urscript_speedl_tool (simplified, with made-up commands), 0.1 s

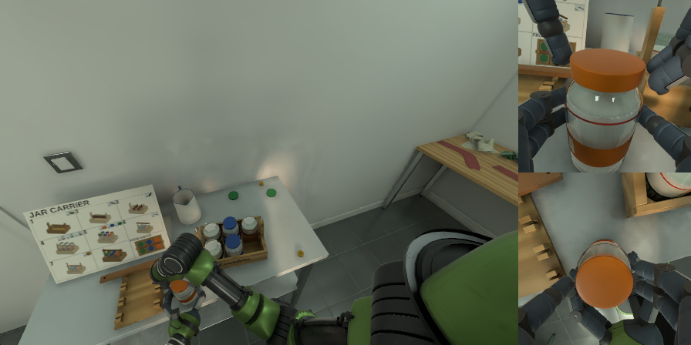R -264 687 238, -1 100 9, 99 0 12, 62, tips 0 -40 146, 12 39 147, -12 39 147. L -260 742 234, -33 21 92, 94 0 34, 63, tips 0 38 144, 12 -42 147, -12 -42 147. Base. Head -20 41. Camera 808, 0 65 76, 100 0 0

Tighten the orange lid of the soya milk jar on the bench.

right: speedl(in_tool([0.004, 0.002, 0.001, 0.02, 0.01, -0.40]), a=5)
right: rq_move(162)
right: set_thumb([0.000, 0.060, 0.000])
right: set_index([0.000, -0.061, 0.000])
right: set_middle([0.000, -0.059, 0.000])
left: speedl(in_tool([0.000, 0.000, 0.000, 0.00, 0.00, 0.00]), a=5)
left: rq_move(157)
left: set_thumb([0.000, 0.000, 0.000])
left: set_index([0.000, 0.000, 0.000])
left: set_middle([0.000, 0.000, 0.000])
set_base([0.000, 0.000, 0.00])
set_head([0.00, 0.00])
